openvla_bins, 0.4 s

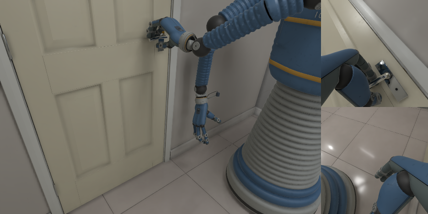R 362 168 1456, 59 67 46, -59 74 -32, 154, tips 26 -17 196, 37 167 198, 7 168 200, -22 168 194. L -14 -361 1117, -60 14 79, 29 95 6, 26, tips 27 -49 198, 37 -99 200, 7 -101 200, -22 -102 194. Camera 1265, 3 -86 -51

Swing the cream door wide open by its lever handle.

128 128 128 128 128 128 255 128 128 128 128 128 128 128 128 128 128 128 128 129 130 130 134 132 123 20 128 124 128 128 134 128 128 133 128 128 133 128
